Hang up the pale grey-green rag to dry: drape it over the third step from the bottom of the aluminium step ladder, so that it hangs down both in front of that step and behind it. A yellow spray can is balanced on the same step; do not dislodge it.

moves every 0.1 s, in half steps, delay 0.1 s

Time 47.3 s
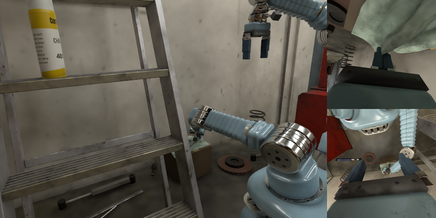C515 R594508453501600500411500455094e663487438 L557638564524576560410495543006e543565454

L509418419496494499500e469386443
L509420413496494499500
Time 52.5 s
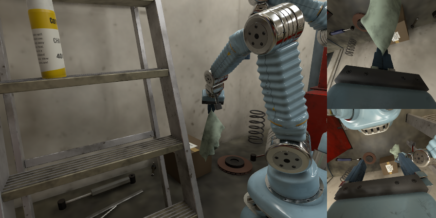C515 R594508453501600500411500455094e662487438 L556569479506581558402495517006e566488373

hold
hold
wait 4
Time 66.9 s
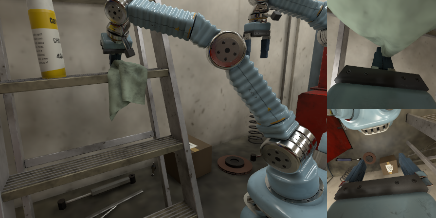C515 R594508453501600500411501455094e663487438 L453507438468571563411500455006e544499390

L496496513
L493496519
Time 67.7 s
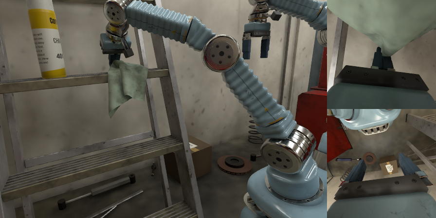C515 R594508453501600500411500455094e663487438 L451507441468571563411500455006e541501392

hold
hold
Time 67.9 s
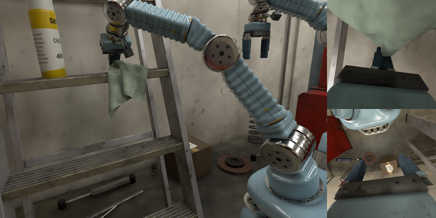C515 R594508453501600500411501455094e663487438 L451507441468571563411500455006e541501392

L502496501500500500540
L502496501500500500540
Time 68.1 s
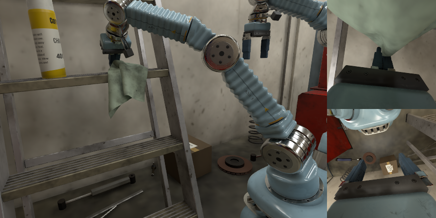C515 R594508453501600500411501455094e663487438 L451507441468571563411500455006e541501392

L502496501500500500540
L502496499500500500540
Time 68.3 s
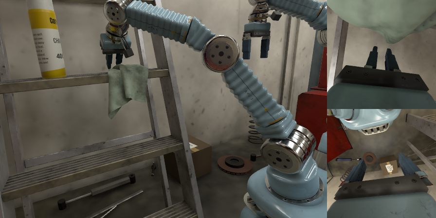C515 R594508453501600500411501455094e663487438 L451507442468571563411500455032e541501393

L502496499500500500540
L502496499499500502540
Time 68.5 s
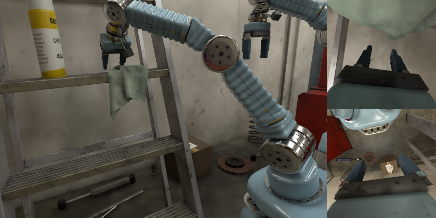C515 R594508453501600500411501455094e663487438 L451507441468571563411500455061e540501393

hold
hold
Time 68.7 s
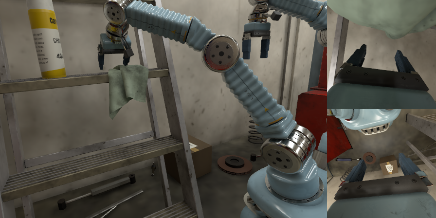C515 R594508453501600500411501455094e663487438 L451507441468571563411500455090e541501393

hold
L512480481504500501500
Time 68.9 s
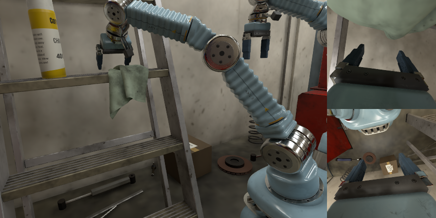C515 R594508453501600500411501455094e663487438 L451507441468571563411499455094e541501392

L525458455510500503500
L536440433513500506500
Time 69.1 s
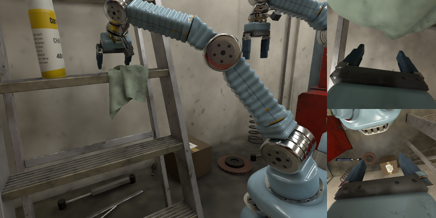C515 R594508453501600500411501455094e663487438 L452505439467570564411500455094e542500392

L540442428511500505500
L540446426509500505500
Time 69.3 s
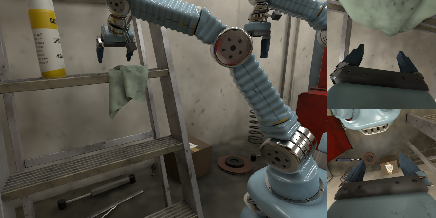C515 R594508453501600500411501455094e663487438 L456499432466566567411500455094e546497386

L541450424507500504500
L541456422507500504500
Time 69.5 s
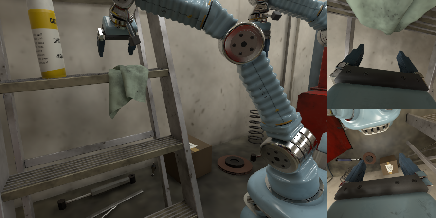C515 R594508453501600500411501455094e663487438 L460494425465563569411500454094e550494380

L544460419505500504500
L545464417504500501500
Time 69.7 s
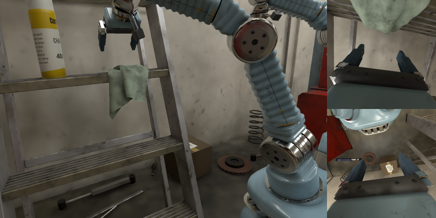C515 R594508453501600500411501455094e663487438 L464490417464561570411500454094e554493373

L545464415504500501500
L545468417504500501500
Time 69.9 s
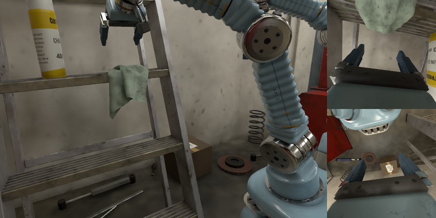C515 R594508453501600500411501455094e663487438 L468487409464560571411500454094e557492367

L548468414
L548468414502500501500
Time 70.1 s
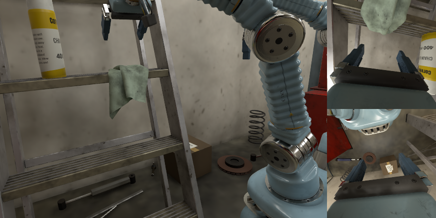C515 R594508453501600500411501455094e663487438 L472484400463559572411500454094e560492362

L548468414503500503500
L534476439
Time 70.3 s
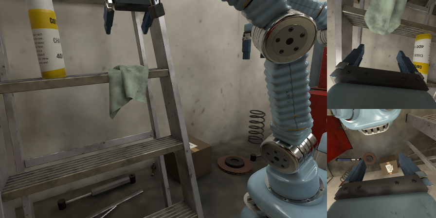C515 R594508453501600500411501455094e663487438 L477481391463558572411500454094e563493358

L517488470
hold
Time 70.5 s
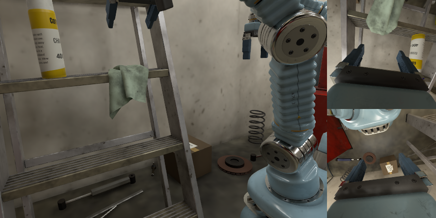C515 R594508453501600500411501455094e663487438 L480479385462557573411500454094e565493354

hold
hold
R469510527495488511500
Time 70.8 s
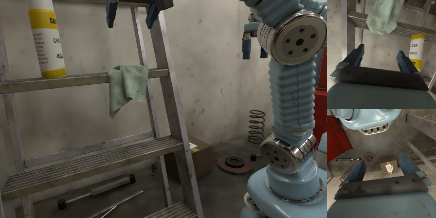C515 R594508453501600500411501455094e663487438 L480479385462557573411500454094e565493354

R434522554491478522500
R417530572490472528500
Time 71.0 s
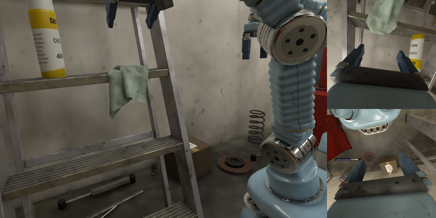C515 R592508454498600499412498453094e662487439 L480479385462557573411500454094e565493354

R415528569491472531500
R415526569491470531500
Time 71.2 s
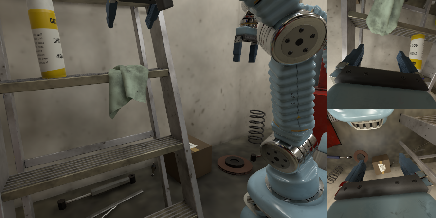C515 R584512461490599494417488445094e658489443 L480479385462557573411500454094e565493354

R415526571493472531500
R417526572495472532500
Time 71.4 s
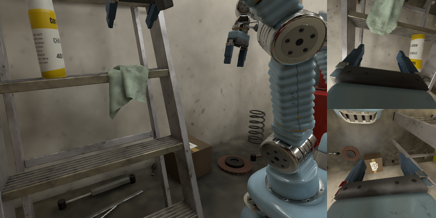C515 R575515468480597490425478437094e654491448 L480479385462557573411500454094e565493354

R415526569496472534500
R413526571496472534500
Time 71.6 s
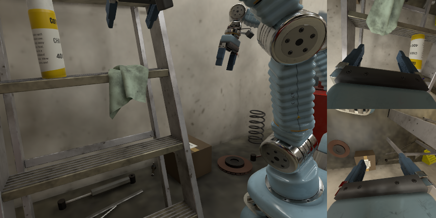C515 R567517475472595485434470431094e650494453 L480479385462557573411500454094e565493354

R415526571498474535500
R417526572500476535500
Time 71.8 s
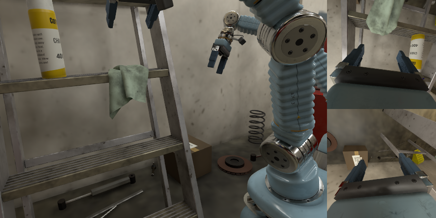C515 R558520482463591481445462426094e644499458 L480479385462557573411500454094e565493354

R422522567500478535500
R447514545499486525500
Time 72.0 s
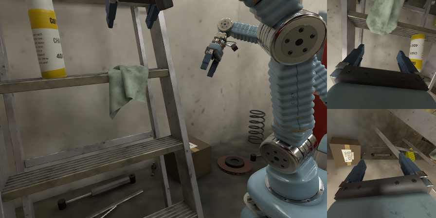C515 R550523489454586477456456422094e639505464 L480479385462557573411500454094e565493354

hold
hold
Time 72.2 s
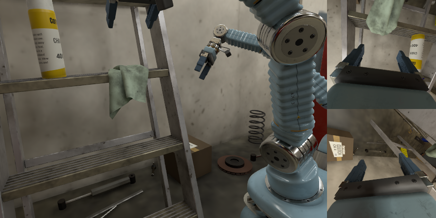C515 R544526495448581473466452419094e634512469 L480479386462557573411500454094e565493354

R501496498502500501500
hold
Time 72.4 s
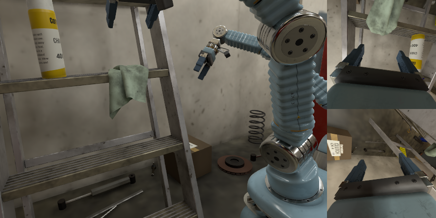C515 R543525495447581473466451419094e634512469 L480479385462557573411500454094e565493354

R502496501
hold
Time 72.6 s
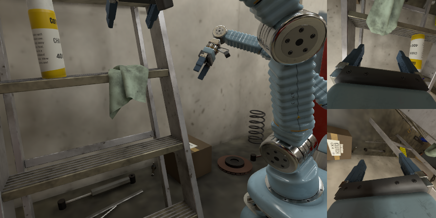C515 R543526495447581474466452419094e633512469 L480479385462557573411500454094e565493354

hold
hold
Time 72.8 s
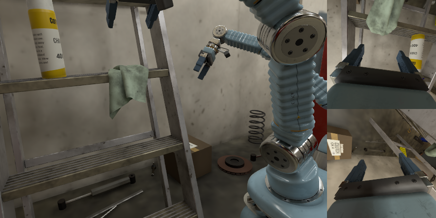C515 R543525495447581474466452419094e633512469 L480479385462557573411500454094e565493354

hold
hold
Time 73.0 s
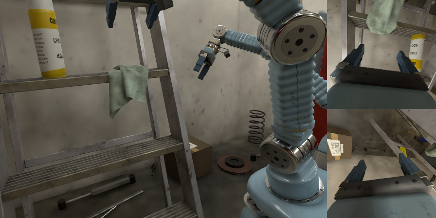C515 R543525495447581474466452419094e633512469 L480479385462557573411500454094e565493354

hold
hold
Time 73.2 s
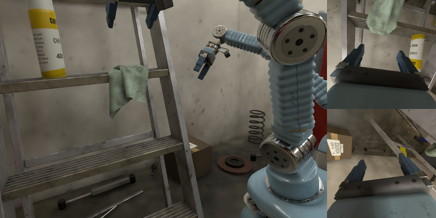C515 R543525495447581474466452419094e633512469 L480479385462557573411500454094e565493354

hold
hold
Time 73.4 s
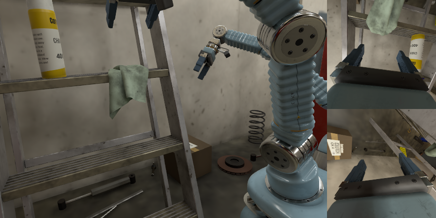C515 R543525495447581474466452419094e633512469 L480479385462557573411500454094e565493354

done
